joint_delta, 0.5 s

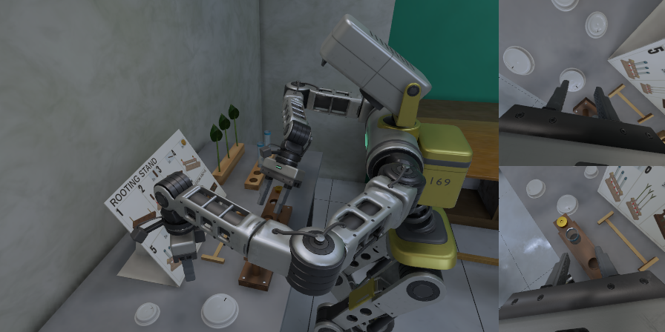R joints 97 4 -90 108 -108 63 47, 346 169 169, 25 52 -82, 90 -44 0, 48. L joints 96 64 -88 82 -88 98 -132, 474 410 155, 0 0 -100, 49 -87 0, 48. Torso joints 353. Base. Camera 171 854 722, 27 -81 -52, -96 -29 -4

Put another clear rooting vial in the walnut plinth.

R523697495681462575668500 B500500500
